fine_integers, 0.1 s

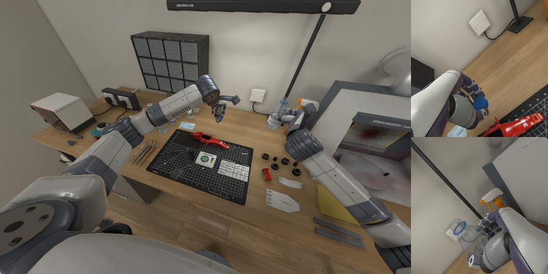R 678 -102 223, 74 62 -26, 64 -77 0, 48, tips 15 12 124, 21 75 125, 4 75 125, -12 75 122, -27 70 109. L 659 149 143, 1 0 -100, -99 12 -1, 20, tips 15 -31 124, 21 -65 125, 4 -67 125, -12 -61 122, -27 -62 109. Base. Head 20 45. Camera 127 28 557, 66 24 -71, 34 -94 0
67834,-10176,22317,-20800,-7562,-15857,4780,1484,1208,12440,2084,7455,12538,385,7519,12489,-1244,7514,12170,-2726,6970,10917,65862,14915,14287,-20858,23419,-149,2022,1510,-3101,12377,2070,-6521,12536,397,-6725,12500,-1238,-6052,12168,-2741,-6249,10928,0,0,0,3490,7875

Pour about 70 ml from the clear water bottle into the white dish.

67815,-10187,22358,-20808,-7552,-15864,3275,1594,4934,11533,2015,5298,11949,422,6371,12185,-1182,6916,12071,-2723,6957,10915,63050,18803,15887,-22942,21440,37,544,1811,-6092,11079,1984,-4524,11838,474,-5526,12006,-1240,-6114,12169,-2736,-6246,10930,-1,17,0,3490,7875
